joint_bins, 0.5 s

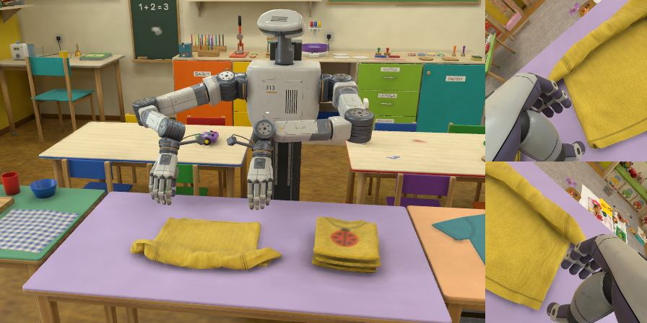R joints 63 62 -65 102 53 -62 42, 613 -329 95, 6 0 -100, 100 0 6, 50, tips 15 15 125, 21 79 125, 4 79 125, -12 79 121, -27 82 109. L joints 82 10 -88 87 42 -81 80, 615 -55 97, 5 0 -100, -100 0 -5, 50, tips 15 -15 124, 21 -79 126, 4 -80 126, -12 -80 122, -28 -82 109. Torso joints 579. Camera 1933 89 752, -92 -13 -37, -13 99 -1

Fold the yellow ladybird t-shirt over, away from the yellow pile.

121 129 126 134 121 130 137 132 128 128 128 128 128 128 128 128 128 128 128 128 128 128 128 125 126 121 130 127 128 135 133 128 128 128 128 128 128 128 128 128 128 128 128 128 128 128 127
